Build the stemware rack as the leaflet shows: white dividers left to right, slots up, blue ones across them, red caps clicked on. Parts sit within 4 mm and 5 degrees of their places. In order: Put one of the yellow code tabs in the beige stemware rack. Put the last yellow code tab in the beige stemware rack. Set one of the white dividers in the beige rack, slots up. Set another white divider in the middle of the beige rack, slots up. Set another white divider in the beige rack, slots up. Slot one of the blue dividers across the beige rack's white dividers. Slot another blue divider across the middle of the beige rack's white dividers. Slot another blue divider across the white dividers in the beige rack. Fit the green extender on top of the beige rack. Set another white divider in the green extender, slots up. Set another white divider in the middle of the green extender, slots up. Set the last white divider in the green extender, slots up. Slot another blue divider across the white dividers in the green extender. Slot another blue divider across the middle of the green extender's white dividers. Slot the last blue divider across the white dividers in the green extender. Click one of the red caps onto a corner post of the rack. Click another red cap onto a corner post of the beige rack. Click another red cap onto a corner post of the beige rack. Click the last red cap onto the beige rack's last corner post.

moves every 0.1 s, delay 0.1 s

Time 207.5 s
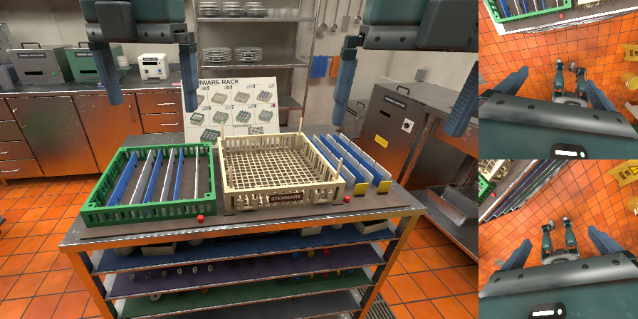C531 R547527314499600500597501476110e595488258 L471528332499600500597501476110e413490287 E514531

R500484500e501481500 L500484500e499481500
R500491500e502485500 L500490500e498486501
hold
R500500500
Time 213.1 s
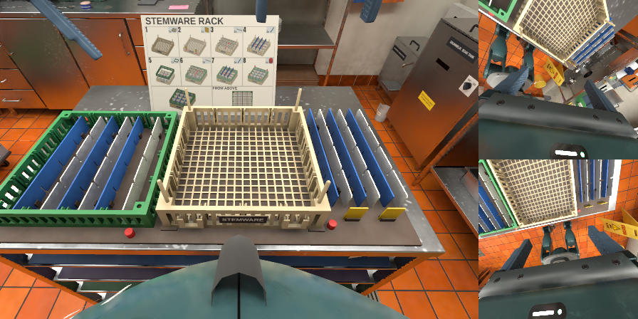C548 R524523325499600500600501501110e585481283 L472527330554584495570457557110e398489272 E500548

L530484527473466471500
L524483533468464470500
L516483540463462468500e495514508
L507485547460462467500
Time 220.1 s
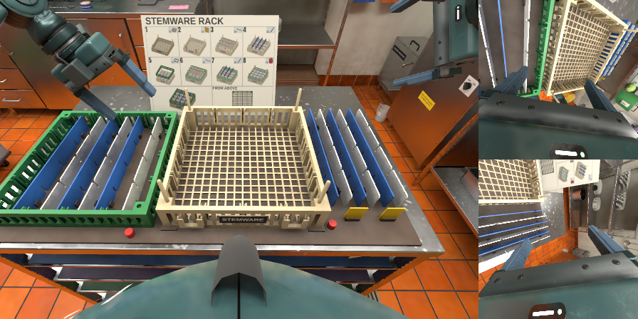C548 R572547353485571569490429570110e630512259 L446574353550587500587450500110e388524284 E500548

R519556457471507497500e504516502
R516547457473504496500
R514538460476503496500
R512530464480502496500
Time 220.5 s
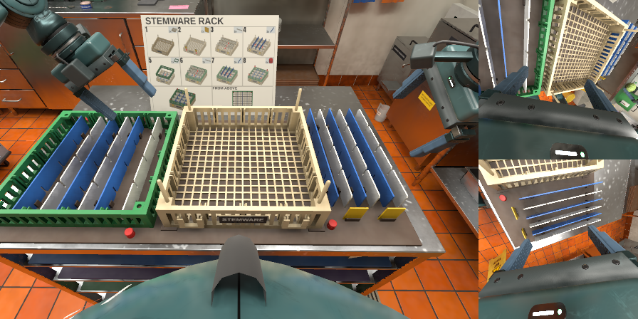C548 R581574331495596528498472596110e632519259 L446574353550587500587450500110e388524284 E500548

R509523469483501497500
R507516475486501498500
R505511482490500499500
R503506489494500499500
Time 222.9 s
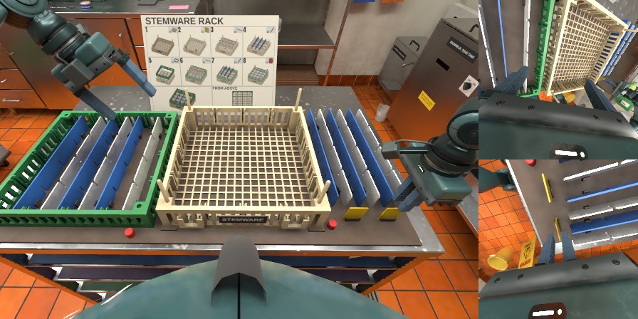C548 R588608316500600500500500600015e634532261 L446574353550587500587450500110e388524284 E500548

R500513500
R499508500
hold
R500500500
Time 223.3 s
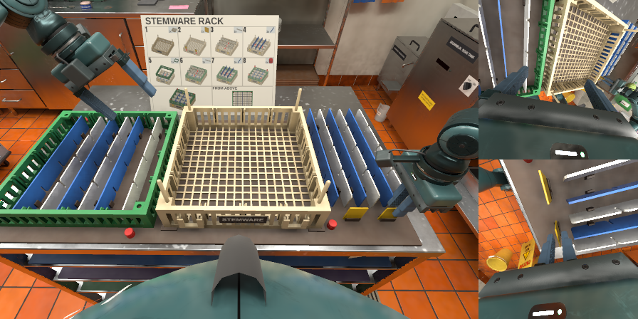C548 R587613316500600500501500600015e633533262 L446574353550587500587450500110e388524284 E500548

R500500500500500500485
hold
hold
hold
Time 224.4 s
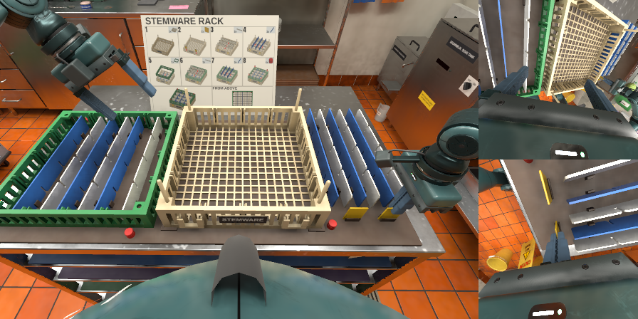C548 R587612316500600500501500600002e633533262 L446574353550587500587450500110e388524284 E500548

R483467483
R470470475
R458478473
R448488481e484481535
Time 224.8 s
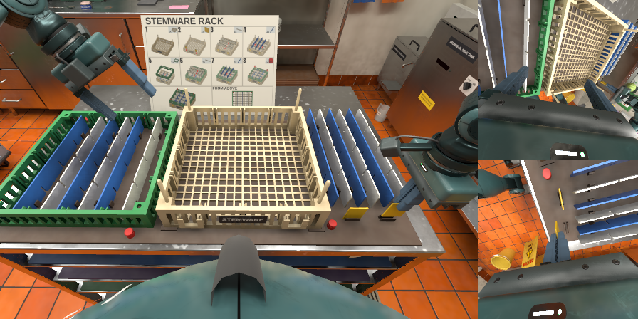C548 R577598307500600501501499600002e633530261 L446574353550587500587450500110e388524284 E500548

R442495492e475478551
R439498498e463481559
R439500500e458485557
R444502504e455490550
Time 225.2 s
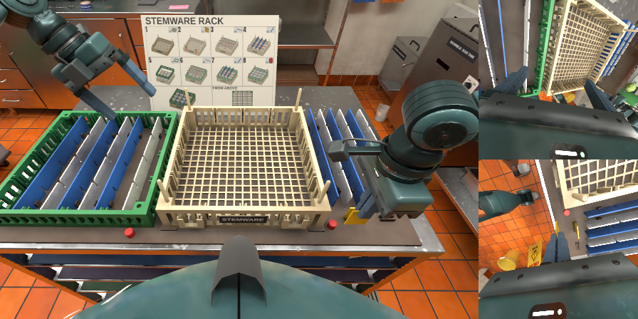C548 R555595304501600500501500600002e623523279 L446574353550587500587450500110e388524284 E500548

R451504509e456495541
R465506511e466499528
R480506511
R491503507
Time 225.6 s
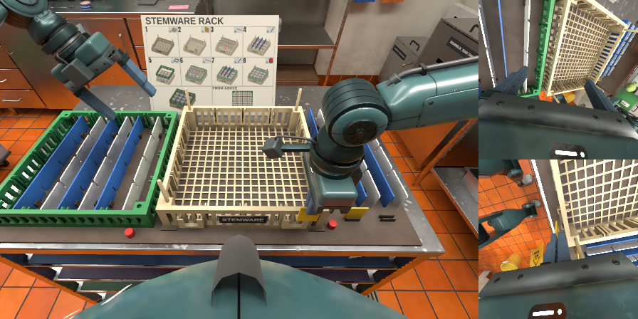C548 R534597307500600500501500600002e604520298 L446574353550587500587450500110e388524284 E500548

hold
hold
hold
R500501501
R500502503
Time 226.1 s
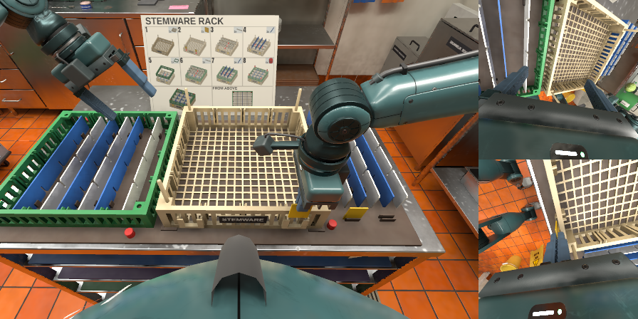C548 R532598308500600500501500600002e603520298 L446574353550587500587450500110e388524284 E500548

R500504503
R500505501
R500505500
R500505500
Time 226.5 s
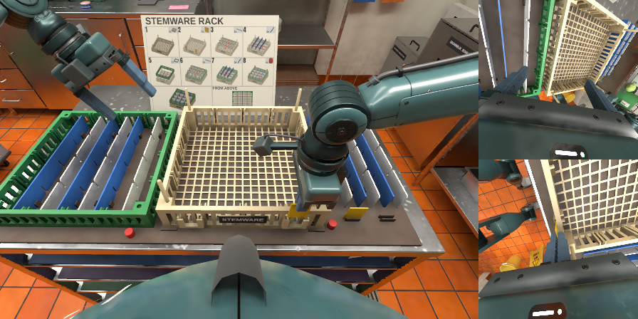C548 R532599309500600500500500600002e603521299 L446574353550587500587450500110e388524284 E500548

R500506500
R500506500
R500505500
R501505500
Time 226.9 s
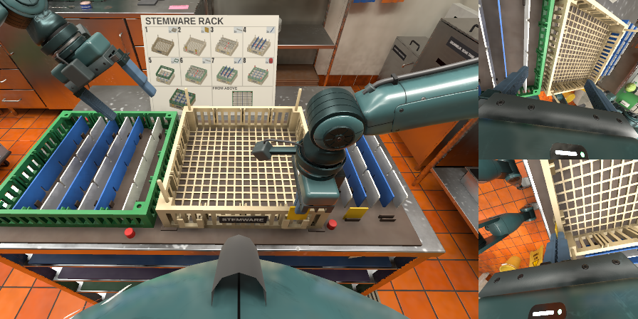C548 R532602309500600500501500600002e602523299 L446574353550587500587450500110e388524284 E500548

R501505500
R500503500
hold
hold
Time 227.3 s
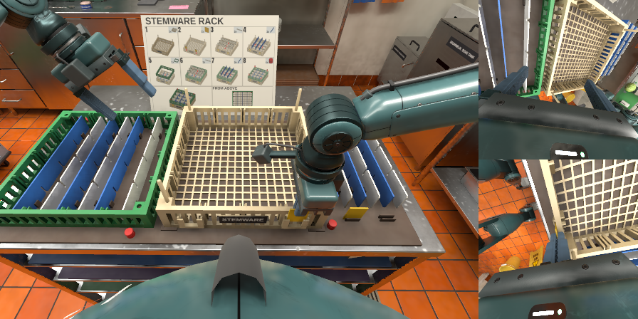C548 R532603309500600500501500600002e602524300 L446574353550587500587450500110e388524284 E500548

R500500500500500500513
hold
hold
hold
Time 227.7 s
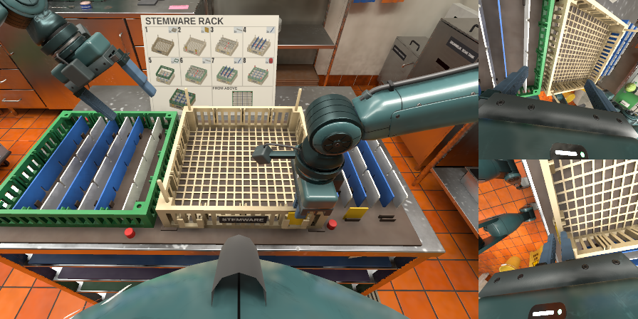C548 R532603309500600500501500600015e602524300 L446574353550587500587450500110e388524284 E500548

hold
hold
R502495495
R506491490
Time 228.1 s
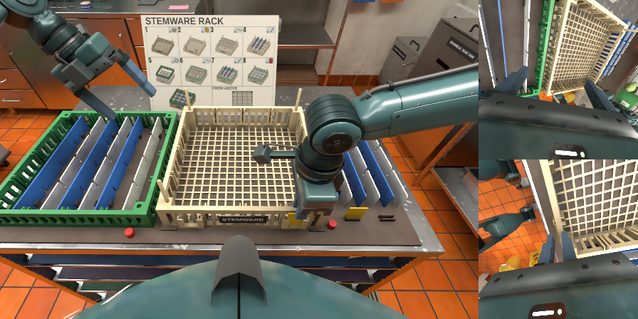C548 R532603309500600500501500600015e602524300 L446574353550587500587450500110e388524284 E500548

R518490487
R531491488
R543495495
R551500505e539505458
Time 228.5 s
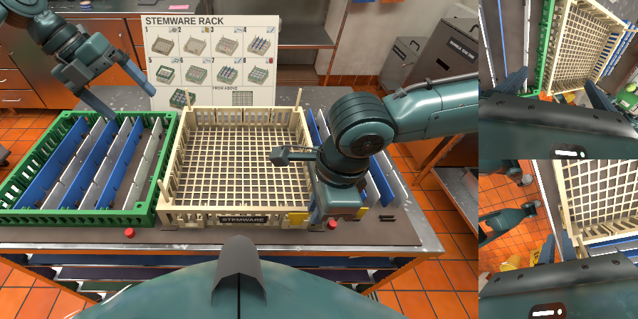C548 R540599304500600500501500600015e611522293 L446574353550587500587450500110e388524284 E500548

R550504518
R543506526
R532509524
R522512518
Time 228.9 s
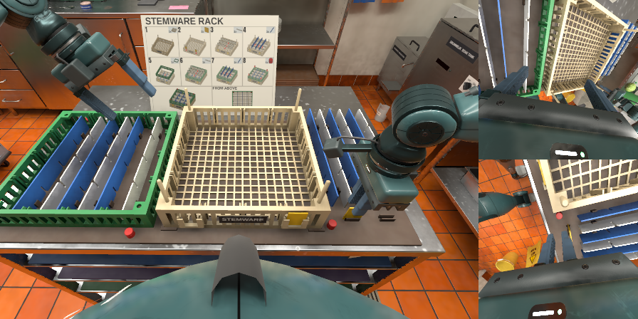C548 R561600311499600500501500600015e625526277 L446574353550587500587450500110e388524284 E500548

R511514510500500499500
R503514503
R500508501
R500503500
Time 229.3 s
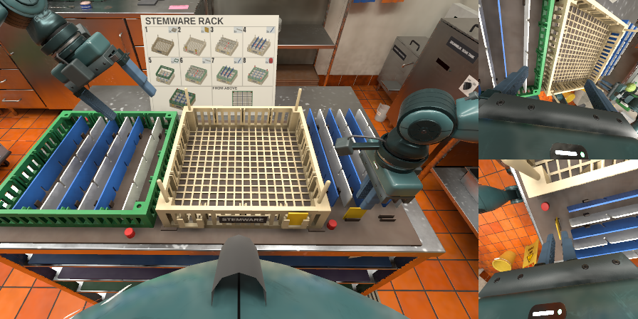C548 R567606316500600500500500600015e626528276 L446574353550587500587450500110e388524284 E500548

R500500500
hold
hold
hold
R500506500
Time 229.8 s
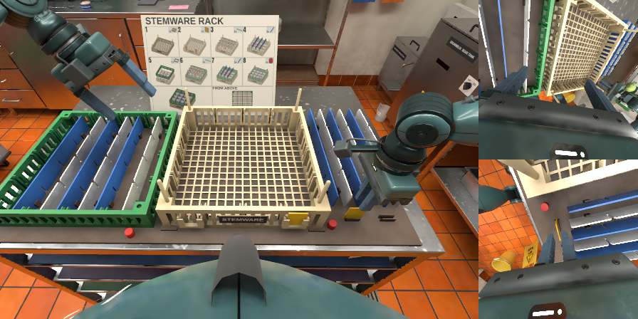C548 R567607316500600500500500600015e626529276 L446574353550587500587450500110e388524284 E500548

R501512500
R501514500
R500513500e498501504
R500508500
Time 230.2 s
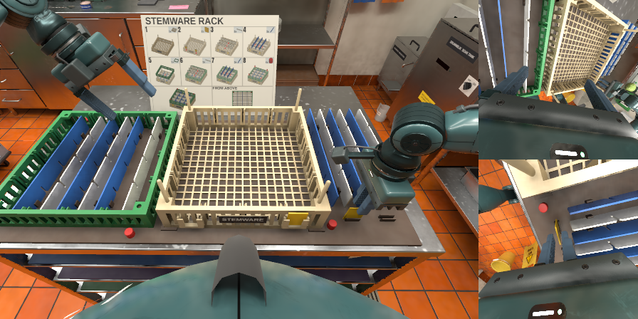C548 R568612316500600500501500600015e626530277 L446574353550587500587450500110e388524284 E500548

hold
hold
R500500500500500500485
hold
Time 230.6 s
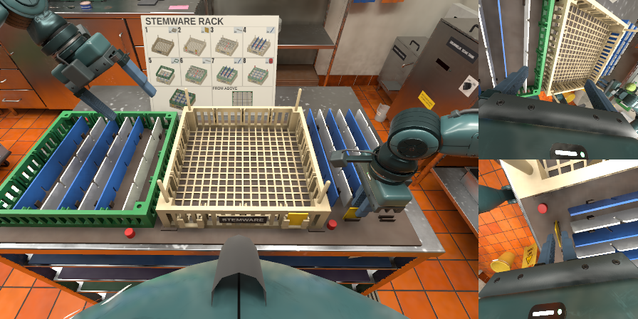C548 R568613316500600500501500600015e625530278 L446574353550587500587450500110e388524284 E500548

hold
hold
hold
hold
R500493500
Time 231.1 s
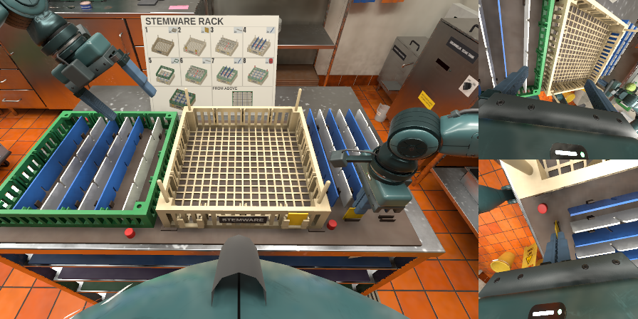C548 R568613316500600500501500600002e625530278 L446574353550587500587450500110e388524284 E500548

R499484499
R494474493
R486468485
R474470477
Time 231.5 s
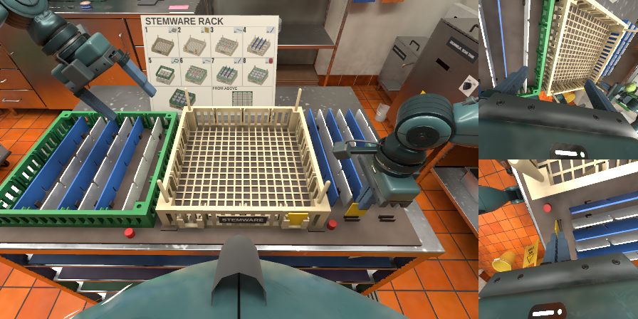C548 R565605314500600500501500600002e626528276 L446574353550587500587450500110e388524284 E500548

R462477473e485483518
R452486480e471482534
R445494490e459485544
R442498496
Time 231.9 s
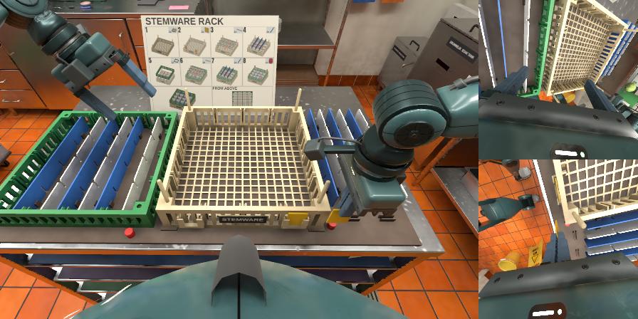C548 R547596304501600500501500600002e619521284 L446574353550587500587450500110e388524284 E500548

R441500499
R441500500
R441500501e442496530
R441500501e441497524
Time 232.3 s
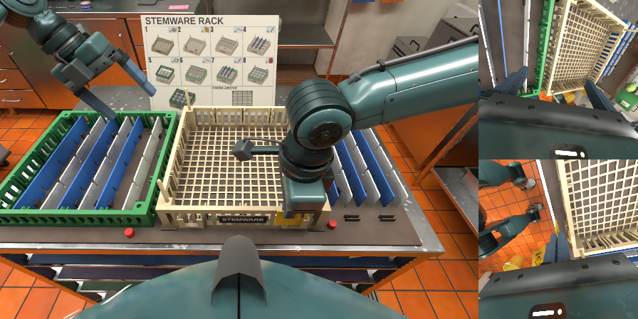C548 R521595303501600500501500600002e596518302 L446574353550587500587450500110e388524284 E500548

R441500501e441500518
R441500501
R441500502
R447502506
